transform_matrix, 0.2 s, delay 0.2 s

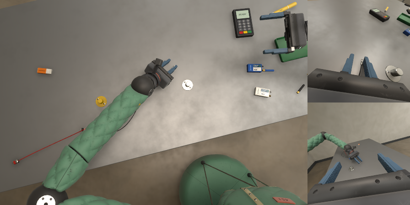R 741 -2 1105, 4 99 -13, 100 -3 4, 110. L 730 309 867, 54 -62 -58, -75 -66 0, 30. Camera 425 409 1951, 13 -1 -99, -9 -100 0
right matrix: -0.036 0.999 0.037 0.741 0.136 -0.032 0.990 -0.002 0.990 0.040 -0.135 1.105; gripper: 0.110
left matrix: 0.380 -0.754 0.536 0.730 -0.433 -0.657 -0.617 0.309 0.817 0.002 -0.576 0.867; gripper: 0.030

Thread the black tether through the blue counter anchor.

right matrix: -0.036 0.999 0.038 0.741 0.136 -0.033 0.990 -0.002 0.990 0.041 -0.135 1.105
left matrix: 0.409 -0.696 0.590 0.722 -0.403 -0.718 -0.567 0.315 0.818 -0.005 -0.575 0.910; gripper: 0.065
